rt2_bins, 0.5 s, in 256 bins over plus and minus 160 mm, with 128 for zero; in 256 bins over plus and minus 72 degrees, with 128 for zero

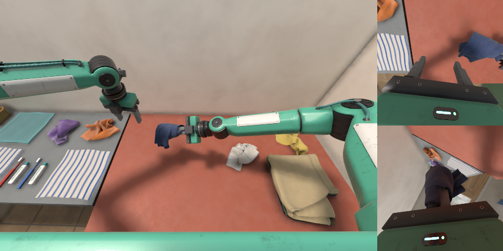R 563 67 1050, 22 90 -38, -80 -5 -60, 4. L 551 232 1145, 10 -2 -99, -19 -98 0, 69. Base. Head 0 48. Camera 135 1 1570, 67 0 -75, 0 -100 0

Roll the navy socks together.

0 125 134 129 132 127 128 255 128 128 128 128 128 128 96 128 128 128 128 128
